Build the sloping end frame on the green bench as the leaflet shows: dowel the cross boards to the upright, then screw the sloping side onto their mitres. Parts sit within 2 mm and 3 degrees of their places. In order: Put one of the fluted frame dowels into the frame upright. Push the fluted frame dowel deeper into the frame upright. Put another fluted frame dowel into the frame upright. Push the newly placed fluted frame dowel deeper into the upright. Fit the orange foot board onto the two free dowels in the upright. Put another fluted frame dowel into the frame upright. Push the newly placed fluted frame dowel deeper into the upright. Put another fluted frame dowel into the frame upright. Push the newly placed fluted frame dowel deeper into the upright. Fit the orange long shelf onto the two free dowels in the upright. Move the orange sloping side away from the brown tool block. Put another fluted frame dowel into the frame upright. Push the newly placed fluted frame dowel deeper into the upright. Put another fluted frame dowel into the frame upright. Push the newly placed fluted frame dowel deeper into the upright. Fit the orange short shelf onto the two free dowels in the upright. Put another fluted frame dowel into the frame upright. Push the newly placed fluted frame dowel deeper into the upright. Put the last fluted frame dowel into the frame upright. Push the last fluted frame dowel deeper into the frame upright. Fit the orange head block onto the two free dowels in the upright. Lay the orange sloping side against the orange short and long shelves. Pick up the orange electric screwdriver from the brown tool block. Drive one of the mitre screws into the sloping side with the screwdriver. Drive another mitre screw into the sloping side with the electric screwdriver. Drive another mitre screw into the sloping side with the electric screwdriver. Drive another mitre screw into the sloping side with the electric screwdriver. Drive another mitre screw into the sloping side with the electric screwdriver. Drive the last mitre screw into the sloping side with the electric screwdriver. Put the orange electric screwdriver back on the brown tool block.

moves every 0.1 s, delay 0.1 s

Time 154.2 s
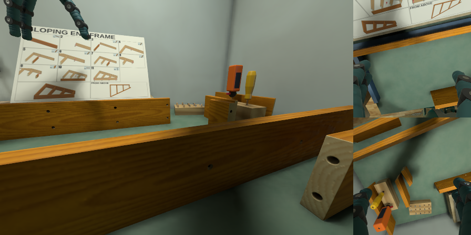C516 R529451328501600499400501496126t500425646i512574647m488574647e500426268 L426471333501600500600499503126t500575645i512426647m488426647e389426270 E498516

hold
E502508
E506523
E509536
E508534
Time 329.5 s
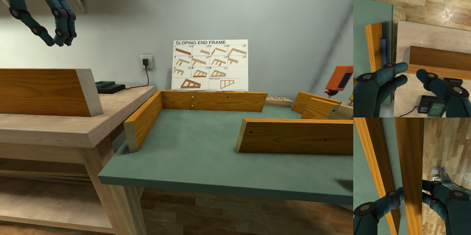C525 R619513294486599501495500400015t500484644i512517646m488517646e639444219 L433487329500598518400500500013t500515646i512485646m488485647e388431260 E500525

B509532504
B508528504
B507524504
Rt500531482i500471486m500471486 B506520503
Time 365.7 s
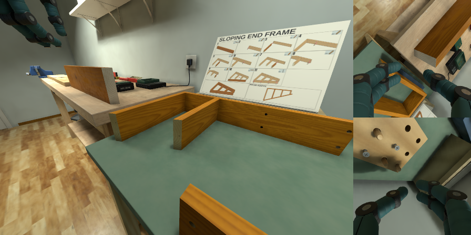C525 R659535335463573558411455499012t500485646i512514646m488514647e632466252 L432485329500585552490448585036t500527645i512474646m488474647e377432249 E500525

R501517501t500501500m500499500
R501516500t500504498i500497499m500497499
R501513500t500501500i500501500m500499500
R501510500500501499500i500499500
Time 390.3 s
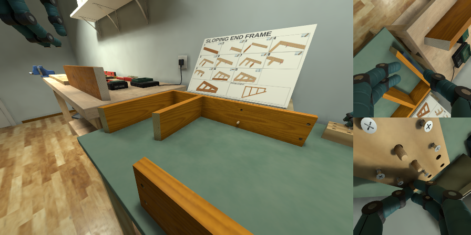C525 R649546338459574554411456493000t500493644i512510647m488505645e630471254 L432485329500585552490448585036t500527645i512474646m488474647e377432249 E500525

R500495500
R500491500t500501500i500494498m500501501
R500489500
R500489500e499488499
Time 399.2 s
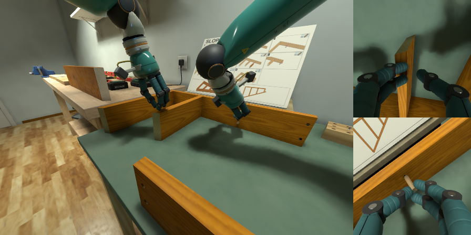C525 R555541348559569543534528410000t500493645i512510648m488505646e571454294 L486529340526596509424514564013t500516645i512485647m488486647e416452290 E500525

hold
Rt500503499i500492497m500499499
hold
hold
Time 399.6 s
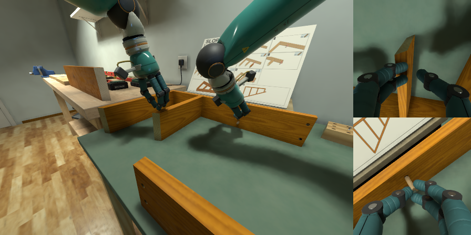C525 R555541349559569543533528410000t500493645i512510647m488505646e571454294 L486529340526596509424514564013t500516645i512485647m488486647e416452290 E500525

Rt500512494i500486494m500493497
R501501501t500513493m500491496
Rt500504498i500495498m500498499
Rt500498501i500501500m500503501
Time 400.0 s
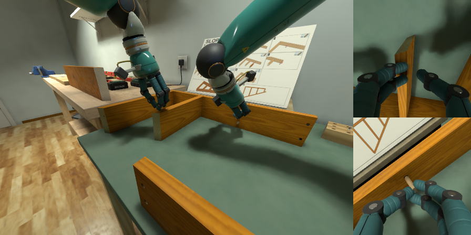C525 R555541348559569543533528410000t500495644i512510647m488502644e571454294 L486529340526596509424514564013t500516645i512485647m488486647e416452290 E500525

Rt500496501i500502500m500505501
Rt500495501i500503500m500505501
Rt500495500i500504499m500506500
Rt500494500m500507501 Li500488504
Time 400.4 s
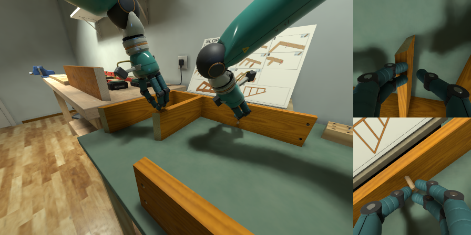C525 R555541348559568543533528410003t500490645i512513647m488507645e571454294 L486529340526596509424514564013t500516645i512485647m488486647e416452290 E500525

Ri500502500m500506501
hold
Ri500499500m500503501
R499501500t500499500
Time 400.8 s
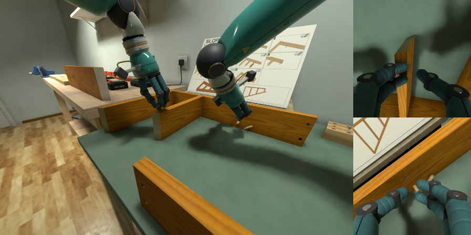C525 R555541348559569543533528410012t500485645i512516647m488513646e571454294 L486529340526596509424514564013t500516645i512485646m488486647e416452290 E500525

R496501496m500501500
R493501492
R492501494500496500500
R493502497499492500500 Li500489504
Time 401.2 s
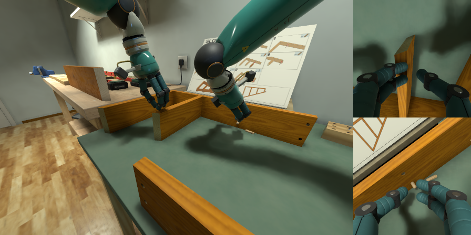C525 R553541346558569543534528410013t500485645i512515647m488514646e570453294 L486529340526596509424514564013t500516645i512485646m488486647e416452290 E500525

R496501501498488500500
R497501503498486500500
R497501504498485500500 Li500489505
R497501504498486500500
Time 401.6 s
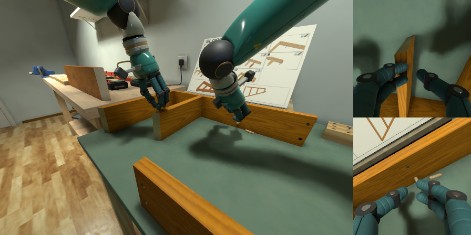C525 R551541346550570552550526417013t500484645i512515647m488514646e573451293 L486529340526596509424514564013t500516645i512485646m488486647e416452290 E500525

R499501503499491500500
hold
R500501501
Re498497500
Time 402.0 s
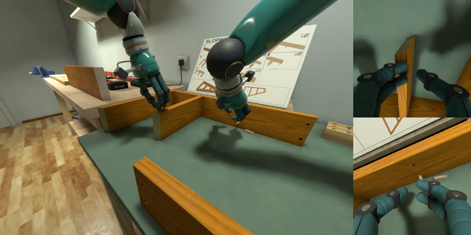C525 R550541347544570556559525423013t500484645i512515647m488514646e576450292 L486529340526596509424514564013t500516645i512485646m488486647e416452290 E500525

hold
hold
R501500501
R502499502
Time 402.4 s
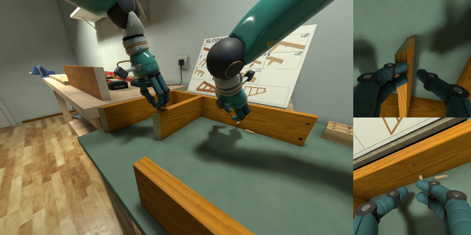C525 R550541347544570556559525423013t500484645i512515647m488514646e575449292 L486529340526596509424514564013t500516645i512485646m488486647e416452290 E500525

R504500504
R504501505
R505501506
R506501508
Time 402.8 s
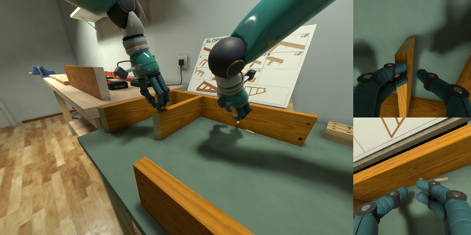C525 R551540348544570556558525423013t500484645i512515647m488514646e576449292 L486529340526596509424514564013t500516645i512485647m488486647e416452290 E500525

R506501508
R506500508
R506500508
R505501507
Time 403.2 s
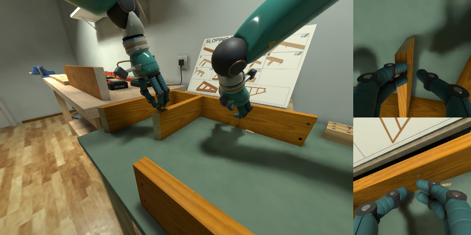C525 R554540352544570556559525423013t500484645i512515647m488514646e577449292 L486529340526596509424514564013t500516645i512485647m488486647e416452290 E500525

R504501506
R503500505
hold
hold
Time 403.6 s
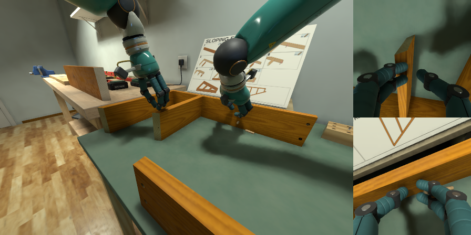C525 R555540353544570556559525423012t500485645i512515647m488514646e578450292 L486529340526596509424514564013t500516645i512485647m488486647e416452290 E500525

R498501497t500499501
R493502492
R493502493
hold
R500501501
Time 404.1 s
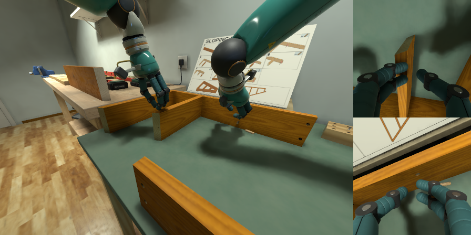C525 R553540351544570556559525423013t500484646i512515647m488514646e577450292 L486529340526596509424514564013t500516645i512485647m488486647e416452290 E500525

hold
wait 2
R494496493 L500506499t500508500i500479503m500492500
R488487486 L500502499t500514500i500471502m500485500
R486471484e496477495 L501497498t500513500i500468501
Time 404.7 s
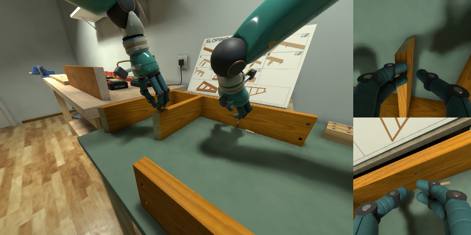C525 R552540349544570556559525423013t500484646i512515647m488514646e577449292 L485529340526596509424514564015t500517646i512485647m488484647e416451290 E500525

R488460485500499500500t500498500i500502500m500503500e499469491 L502493498502500501500i500475499
R491462488497495499500 L504492497503500502500i500500499
R494473491494489498500 L505498496503500503500i500512499m500499500
R498487496491483497500 L505502496503500503500i500515499
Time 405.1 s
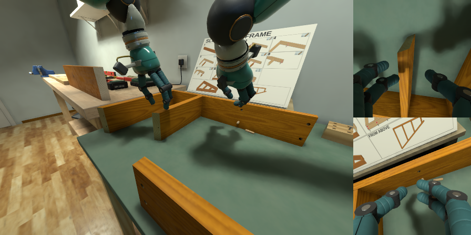C525 R547525343542570557561524425016t500483646i512516647m488516646e577438288 L486527339524596511424512564050t500530646i512455648m488471647e416449289 E500525

R500496500488478497500 L505502496503500503500i500511499
R501501500487475496500 L505501496503500503500
R501501500487474496500 L505501496502500503500
R502501500487475496500e516493490 L505502496502500503500
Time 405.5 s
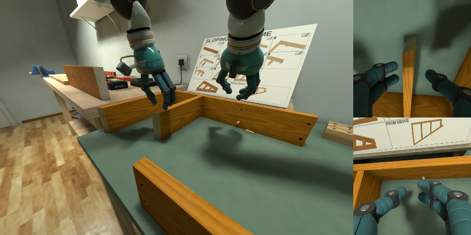C525 R546521342529578556582510444017t500482646i512516647m488517646e585433284 L488527337520597515424505565042t500530646i512470647m488471647e418447289 E500525

R501500501488475497500 L504503497502501503500
R501500501488475497500 L503506499502501502500
R501501501487475496500 L503510500501500501500t500496500i500505500m500504500
R501500501487474496500 L503515502t500492498i500507499m500506499
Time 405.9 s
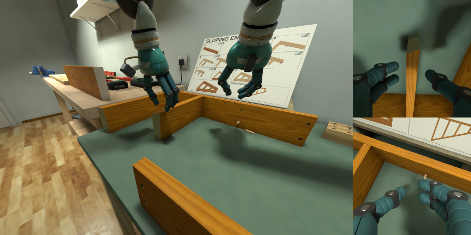C525 R546521342513586549597498478017t500482646i512517647m488517646e592431280 L490528336516597518424500565042t500530646i512471647m488471647e421446290 E500525

R501500501487474497500 L503520504t500497500i500503500m500503500
R501501502487474497500 L503523504t500491497i500507498m500507498
R500501502487474496500 L503523503t500501501i500499500m500500501
R500500501487474496500 L502518504
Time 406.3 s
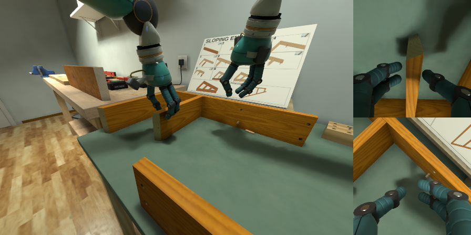C525 R546521342502594534598492516017t500482646i512517647m488517646e596433279 L491536337516597518424500565031t500524645i512476646m488476646e424450291 E500525

R500500501488475496500 L502513502i500497501m500498501
R500500501488475496500 L501507501
R500500500488476496500
R499496499491481497500
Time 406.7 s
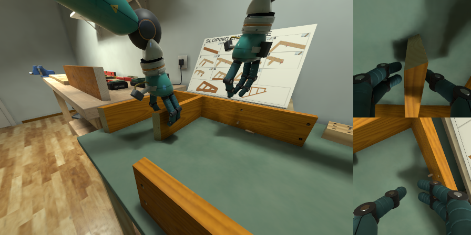C525 R546521342498599516585493552017t500482646i512517647m488517646e595437281 L492542338516597518424500565033t500525646i512475647m488476647e425454292 E500525

R499490497495489498500e495497501
R500483493500499500500e502487494
R500476490504509501500 Le502498500
R500471488508517502500
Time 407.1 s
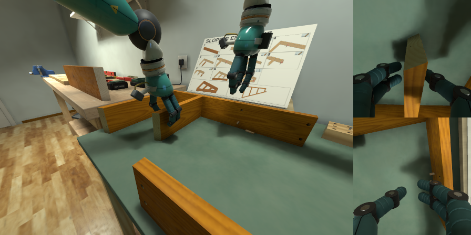C525 R546517341498600508575496566017t500482646i512517647m488517646e593436281 L492541338516597519424500565033t500525646i512475647m488476647e425454292 E500525

R499465487511522503500 L501498501
R499467485512525504500
R499465485512525504500
R499466486512524504500
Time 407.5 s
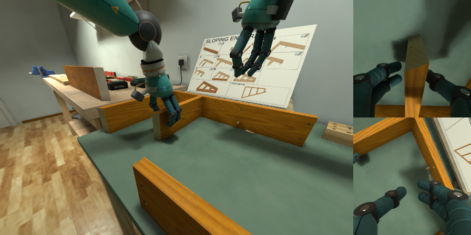C525 R546503336499597523591492540017t500482646i512517647m488517646e599426273 L492542338516597518424500565033t500525646i512475647m488476647e426454292 E500525

R499470487510522503500
R502477490507514502500
R504487494
R508498498497495499500
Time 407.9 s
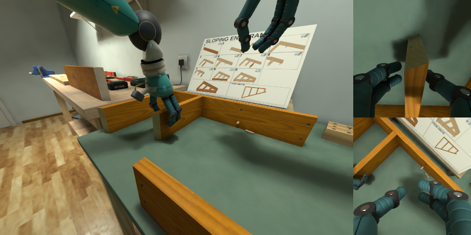C525 R546490330503593537599492510017t500482646i512517647m488517646e602418265 L492542338516597518424500565033t500525646i512475647m488476647e426454292 E500525

R510507502492487498500
R512514505489480497500
R513518506488476497500
R514520506488475497500e501514510
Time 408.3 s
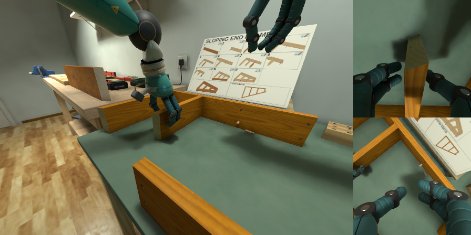C525 R550492331501596529596491527017t500482646i512517647m488517646e604421265 L492542338516597518424500565033t500525646i512475647m488476647e426454292 E500525

R514521506488475496500
R513527506488475496500
R513533506489477497500
R511533505491482497500
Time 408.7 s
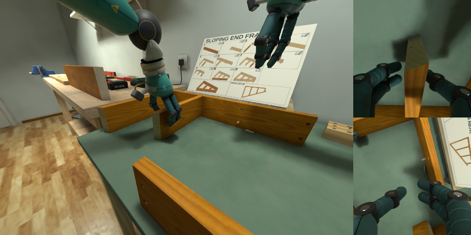C525 R556501333498599511579495561017t500482646i512517647m488517646e604428270 L492541338516597519424500565033t500525646i512475647m488476647e426453292 E500525

R509527504494487498500 Lt500496500i500504500m500505500
R504515502497493499500 Lt500495500i500505500
Lt500495500i500505500m500505500
Lt500495500i500505500m500505500
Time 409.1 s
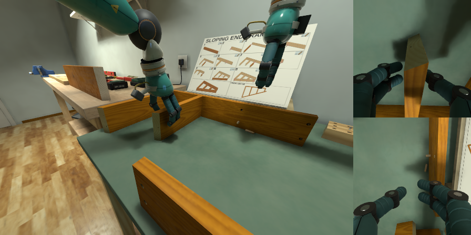C525 R559513334500600500565500576017t500482646i512517647m488517646e602435275 L492542338516597518424500565027t500523646i512478647m488479647e426453292 E500525

R500500500500500500500 Lt500495500i500505500m500505500
Lt500500499i500505500m500505500
Lt500501500i500505500m500506500
Lt500492497i500504498m500505498
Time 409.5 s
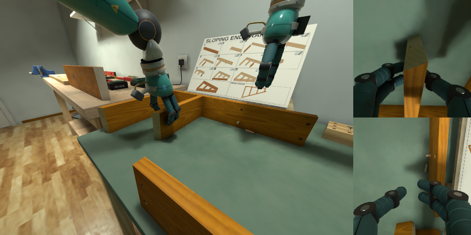C525 R559513334500600500565500576017t500482646i512517647m488517646e602435276 L492542339516597518424500565020t500520646i512483647m488483647e426453292 E500525

Lt500477491i500513494m500514494
Lt500466482i500522489m500523488
Lt500464478i500526487m500527486
Lt500465479
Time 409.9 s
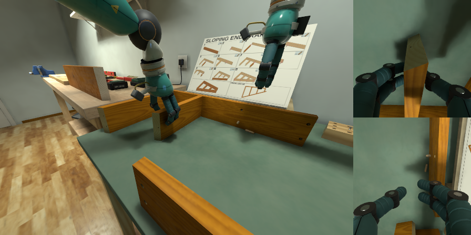C525 R559513334500600500565500576017t500482646i512517647m488517646e602435275 L492542338516597518424500565016t500518645i512485646m488485646e426453292 E500525

hold
Lt500466480
hold
hold
hold
R500500499
hold
R501500499
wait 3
